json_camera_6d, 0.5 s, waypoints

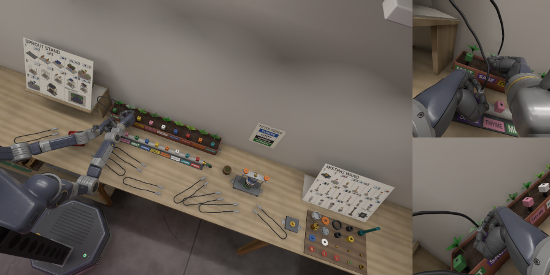R -518 -171 1599, -36 -61 71, 93 -32 20, 1, tips 20 34 105, 19 57 108, 7 45 63, -10 43 56, -22 42 51. L -569 -56 1594, 74 24 63, 12 87 -47, 0, tips 21 -35 105, 19 -55 107, 7 -45 63, -10 -43 56, -22 -41 51. Base. Camera 1471, 15 -51 -85
{"right": {"position": [-0.518, -0.171, 1.599], "rotation": [-0.101, -0.728, -0.679, 0.928, -0.315, 0.200], "gripper": 0.001, "thumb": [0.020, 0.034, 0.105], "index": [0.019, 0.057, 0.108], "middle": [0.007, 0.045, 0.063], "ring": [-0.010, 0.043, 0.056], "little": [-0.022, 0.042, 0.051]}, "left": {"position": [-0.569, -0.056, 1.594], "rotation": [0.661, -0.427, -0.617, 0.122, 0.873, -0.473], "gripper": 0.000, "thumb": [0.021, -0.035, 0.105], "index": [0.019, -0.055, 0.107], "middle": [0.007, -0.045, 0.063], "ring": [-0.010, -0.043, 0.056], "little": [-0.022, -0.041, 0.051]}, "base": [0.000, 0.000, 0.000]}

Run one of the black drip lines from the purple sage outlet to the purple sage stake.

{"right": {"position": [-0.521, -0.157, 1.620], "rotation": [-0.103, -0.737, -0.668, 0.928, -0.312, 0.202], "gripper": 0.000, "thumb": [0.019, 0.049, 0.097], "index": [0.022, 0.041, 0.098], "middle": [0.007, 0.044, 0.064], "ring": [-0.010, 0.042, 0.057], "little": [-0.022, 0.042, 0.051]}, "left": {"position": [-0.572, -0.045, 1.609], "rotation": [0.675, -0.421, -0.606, 0.122, 0.874, -0.471], "gripper": 0.000, "thumb": [0.020, -0.052, 0.097], "index": [0.023, -0.038, 0.098], "middle": [0.007, -0.045, 0.063], "ring": [-0.010, -0.043, 0.056], "little": [-0.021, -0.041, 0.051]}, "base": [0.000, 0.000, -0.001]}
